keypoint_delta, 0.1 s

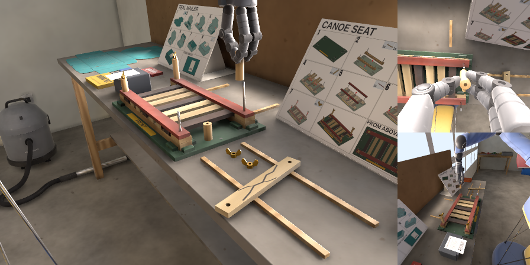R 87 210 884, 1 100 -3, 50 -4 -86, 7, tips 0 -16 176, 15 13 178, -15 13 177. Base. Camera 1244, -3 43 90, 100 8 0

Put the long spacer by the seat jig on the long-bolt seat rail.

R506505506509500492502499504t500517492i500485494m500486494 B500500500
